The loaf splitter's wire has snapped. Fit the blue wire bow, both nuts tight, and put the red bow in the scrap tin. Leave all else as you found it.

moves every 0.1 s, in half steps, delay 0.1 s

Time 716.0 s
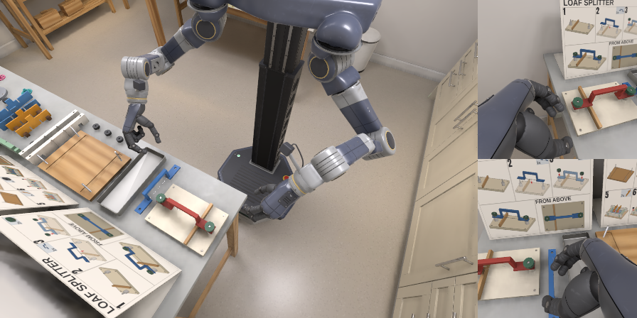C557 R427666366546581465422518440039t515520624i524573625m507574625r490540566l479539560e416658467 L507667319452581535553495585039t515480624i524427625m506426625r490460567l478461560e605657361

R513524459518508519500e472468433 L458520492477528487500e475476459
R515524460518508519500e479468428 L458520492480526488500e472474458
R515522460515508519500e486472424 L459522494480526488500e468478459
R513522459515510519500 L459522494479528486500
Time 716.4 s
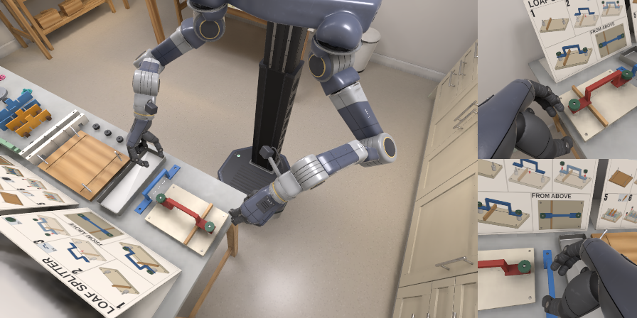C557 R429672357532591474416514447039t515520624i524573625m507574625r490540566l479539560e411652451 L498672316468590529570501572039t515480624i524427625m506426625r490460567l478461560e599652352

R513522459516510518500 L458522492479528486500
R513524459516508518500 L458522492479526489500
R513524459518508519500 L459522494479526489500
R513522459518508519500 L461522495479528486500
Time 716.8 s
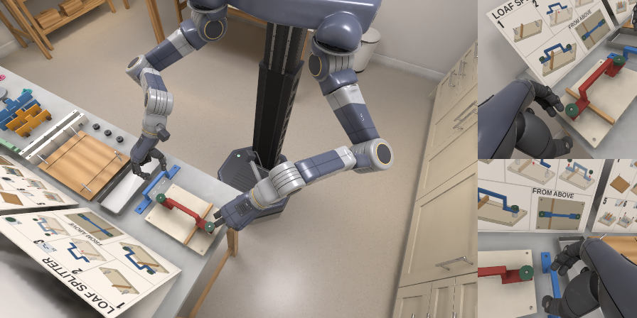C557 R431678347517597485411509455039t515520624i524573625m507574625r490540566l479539560e413647433 L489678314483597520584504555039t515480624i524427625m506426625r490460567l478461560e590648345

R515522460515508519500 L459520494479528486500
R512520467512506516500 L461520495480526488500
R509516473510506513500 L466518496483522491500
R508512478507504509500 L473514498487518493500
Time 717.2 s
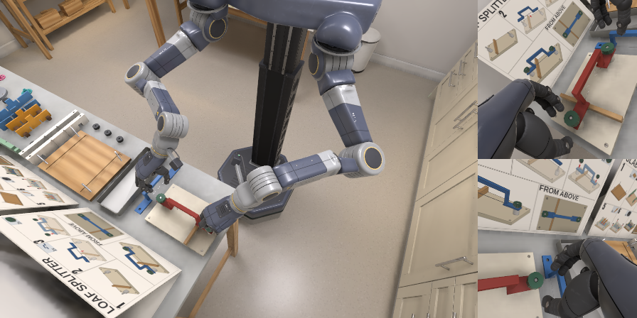C557 R433683339504600496408502460039t515520624i524573625m507574625r490540566l479539560e419643419 L481683312496600507594502535039t515480624i524427625m506426625r490460567l478461560e580644340

R506510485506504508500e518486468 L480510501488514494500
R502504493504502505500 L488504501
hold
L501498502500500500500
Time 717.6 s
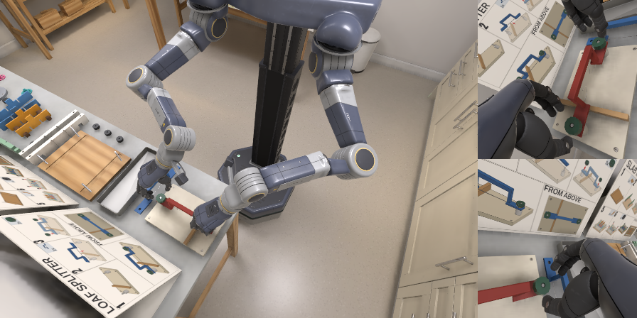C557 R434685336500600500407500463039t515520624i524573625m507574625r490540566l479539560e421641415 L477685311500600500596500527039t515480624i524427625m506426625r490460567l478461560e577643339

hold
hold
R498514501 L498514501
R496530501 L496528501e493506501
R496538501 L496536501499500498500
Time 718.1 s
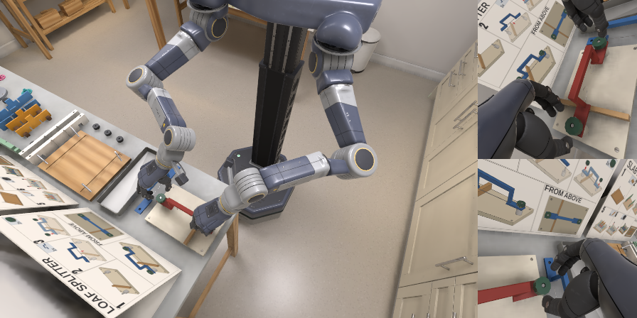C557 R434687336500600500407500462039t515520624i524573625m507574625r490540566l479539560e421643415 L477688311500600500596500527039t515480624i524427625m506426625r490460567l478461560e577644339

R496538501t500504500i500496500m500496500 L496538501t500496500i500504500m500504500
R497534502t500505500i500491500m500495500 L498536504t500495500i500510500m500505500
R500528503t500505500i500496500m500495500 L500526503t500495500i500504500m500505500
R501514502t500505500i500495500m500495500 L501514502t500496500i500505500m500505500
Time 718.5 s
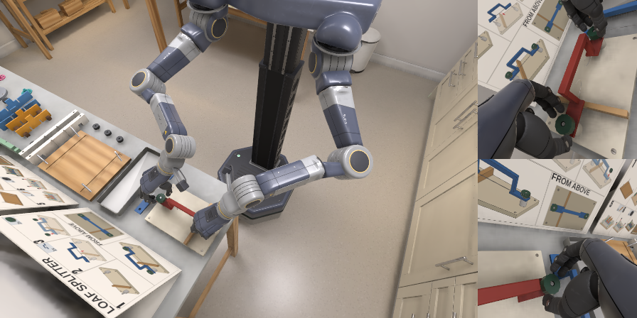C557 R433696336500600500407500462030t515524624i524568625m507570625r490540566l479539560e422646417 L476696311500600500596500527030t515476624i524432625m506431625r490460567l478461560e576647340

R501504502t500504500i500501500m500495500 Lt500496500i500499500m500505500
Rt500501500i500499500m500499500 Lt500499500i500501500m501500500
Rt501511497i499495499m500496498r500500498l500500499 Lt501490497i499506498m500504498r500500498l501500499
R501500502499494498500t502520494i499490497m499491496r500500497l500500497 L501500502500496500500t501482494i499510497m500508496r500500497l501500497
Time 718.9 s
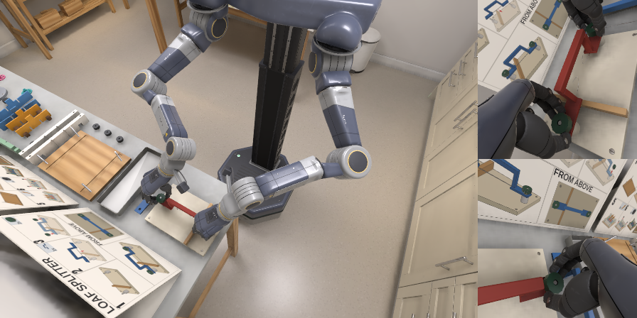C557 R433697336500600500407500462026t515526624i524567625m507567625r490540566l479539559e422647417 L476697311500600500596500527026t515473624i524433625m506433625r490460566l479461560e576648340

R501500502502458499500r500500497e474492531 L500500503500480500500t501481494i499511497m500510496r500500497
R501498502500420500500t502520494i499490497m500490496r500500497l501500497 L500498503500460500500r500500497l501500497
R501498502500404500500t502521493i499490497m500490496r500500497e451486570 L500498503500438500500t502482495r500500497l501499497e485534517
R501498502500404500500t502522492i499489497r500500497l500500498 L501498502500422500500t503481494r500500497
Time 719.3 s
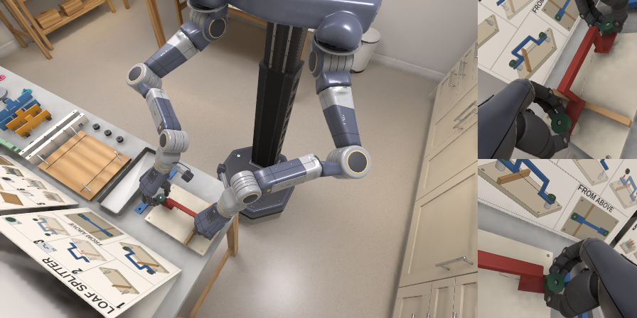C557 R433697336500600501437500422023t515528624i524566625m506566625r490540562l479539556e414645428 L476697311500600500584500554024t514472624i525434625m507433625r490460562l479461556e575651342

R501498502499410498500i498489497r500500497l500500498e464474551 L501498502500416500500t504478493i498511497m499511496r500500497l500500498
R503500500499418498500t502523492i498488497m500489496r500500497l500500498e469460532 L501498502499418498500t504476492i497512497m499513496r500500497l500500498
R503500500500422500500t503525491i498487496m500488495r500501497l500501498 L503498500499420498500t504474491i497513496m499513495l500500498
R504498502500426500500t503526491l500501498 L503500500500412500500r500499498l500499498
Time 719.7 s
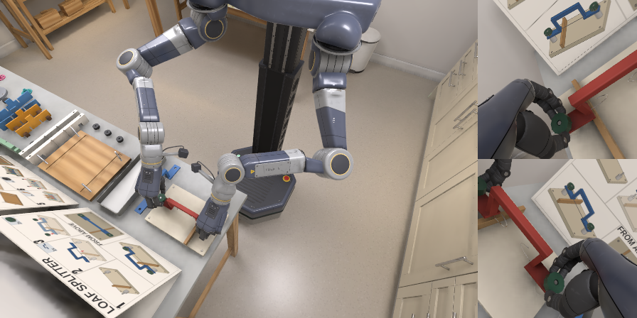C557 R433697336500600501497501400023t515528624i524566625m506566624r491540558l479540553e408637436 L476697311500600500537500593023t515472624i524434625m506434625r490460559l479460553e564656345

R503498500499432498500 L503500500500406500500
R503498500499456498500r499501499l500501499 L503498500499436498500t504473490r500499499l500499499
L503498500499476498500
Lr499499499l500499499
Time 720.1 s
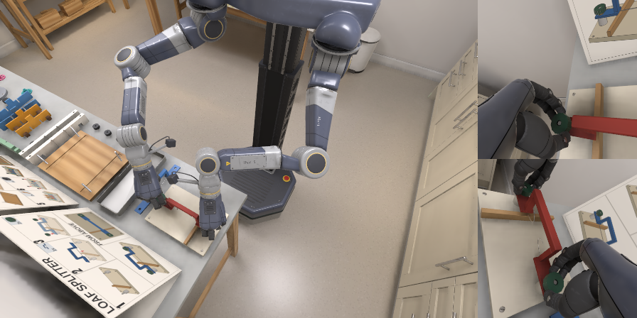C557 R432697336500600500529500404023t516528624i524566625m506565624r490541557l478541552e407637436 L476697311501600500491500600023t515472624i524434625m506434625r490459557l479459552e551656347

Rt501526490m499489496r500501499l500501499
R506498501500498500500t501521493i499490497m499491497 Lt502478493i499511497m499510496r500499499
R506498501500494500500t500508498i499496499m500497499 L504498499500496500500t501492498i499504499m500504499r501500500e496492495
R506498501500494500500t500499500i500501500m501500500r500499501l500499501 Lt500501500i500499500m500499500l500501501
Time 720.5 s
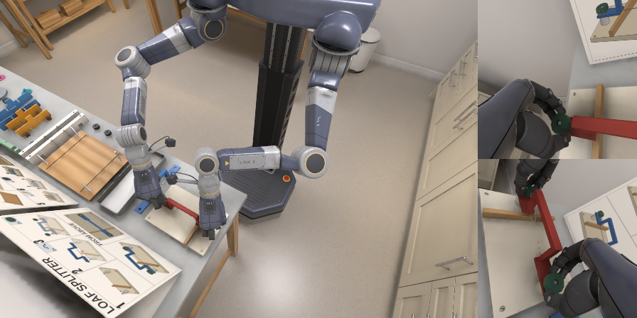C557 R432697336500600500531500405024t516527624i524566625m506565625r490542556l478542551e408638436 L476697311501600500490500599024t516473624i524434625m506434625r490458556l478458551e551655346

R504500502500520500500t500498500i500502500m501502500e507518502 L503500500500530500500t500502500i500498500m500498500r500501501
R504500502500554500500t500498500i500503500m500503500e517548509 L503500500501574502500t500502500i500497500m500496500
R506500501501574502500t501498500i500504500m500503500e535576506 L504500502501592502500t500502500i500496500m500496500
R503498500501584502500t501498500i500502500m500502500e548580490 L504498502500590500500i500498500
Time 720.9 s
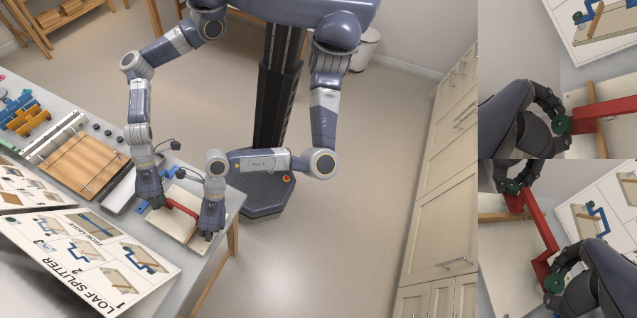C557 R433697336501600501499501400030t515524624i524569625m506569625r490541557l478541552e412647437 L476697311501600500532499595031t516476624i524431625m506431625r490459557l478459552e563656345

R492496499498578501500e550566483 L495498504498578501500t500502500i500498500r500500502l501500502
R469498499498546501500r500500502l501500501 L472498510500544503500
R457500506m500501500r500499503 L461498518501514502500r500500504l501502503
R471500525t499500500i500501500r500500502l500500502 L487498528l500502503
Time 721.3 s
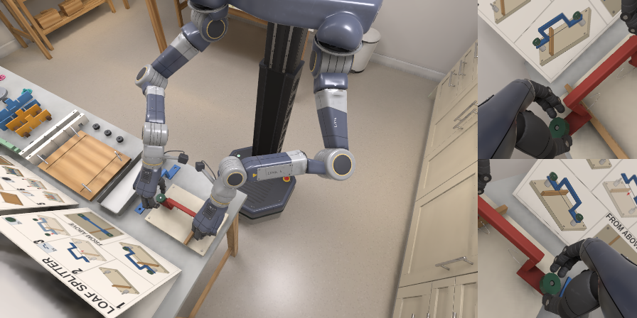C557 R428697336501600500463500407033t516522624i524570625m507570625r490540559l478541553e417656437 L471697312501600500564500577034t516478624i524429625m506429625r491459560l479460554e566654344

R508498532r500500502 L527498522r499500504
R555496505r500500502l501497503 L562498484m500499500l500500502e552504507
R574498474l501498504 L565498454t499500500r500500502e547494501
R555500457r500500502 L529500449m500506499r500500502l501500502e511488491
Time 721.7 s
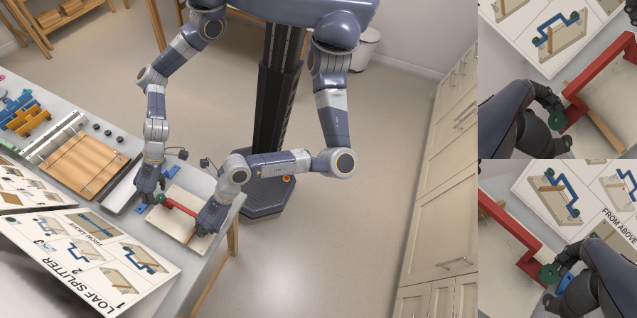C557 R434697337501600500462500407036t515522624i524573625m506574625r490540561l479539556e419657435 L479697310500600500564500576037t515478624i525424626m506427625r490460564l478461557e574655345

R508500465r500500502 L483500472m500502500
R450498498m500499500r500500502l500500502 L444498519
R427498530r500500502 L438498551r500500501l500499501
R450498547r500500502 L475496555t503498500
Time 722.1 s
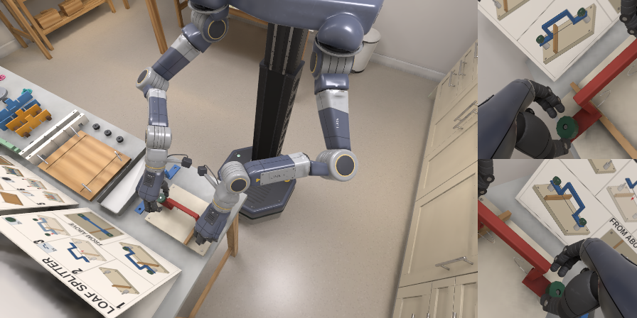C557 R428697336500600500463500407036t517520624i524571625m506571625r490540564l479539559e418656435 L472697313500600500564500577036t513480624i524429625m506429625r490460566l479461559e567654344

R498498540t495505499r500500502 L521498529t504496500e523508507
R555500505t499501500 L559500481e551502506
R575500472 L566500451e547496504
R556500455i501496500 L530502451
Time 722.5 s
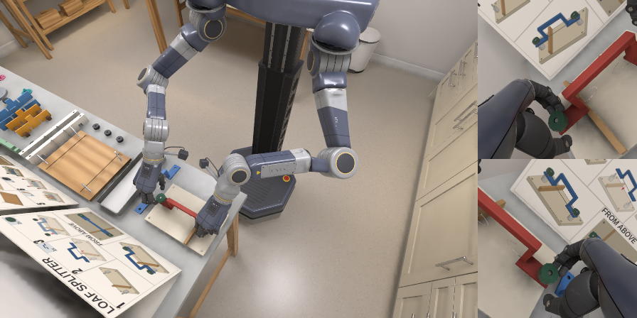C557 R434697337501600500462500407037t515522624i523573625m506574626r490540566l479539559e420658436 L479696310500600500564500577037t515478624i525425626m506428626r490460566l479461559e574655345

R507498467 L485500474
R449498500e487488506 L445498521
R427498530e479494537 L438498551
R450498547t497502500 L474496554
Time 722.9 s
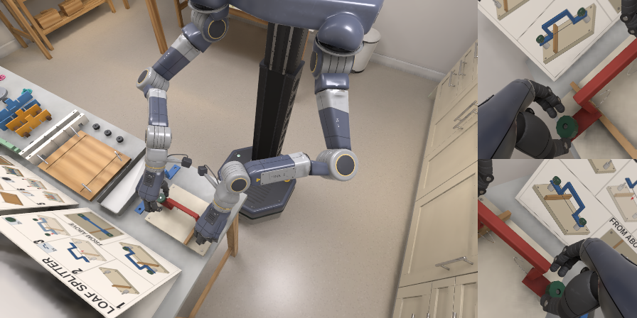C557 R429697335501600500463501407038t518518625i524571625m506571625r490540566l479539559e418656435 L473697311500600501564499577037t513481625i524429625m506429625r490460566l479461559e567654343

R500500538t496505499 L521498529
R555500505t499502500 L560500483
R576498473 L566500451e547496501
R556498455 L532500450e513486490
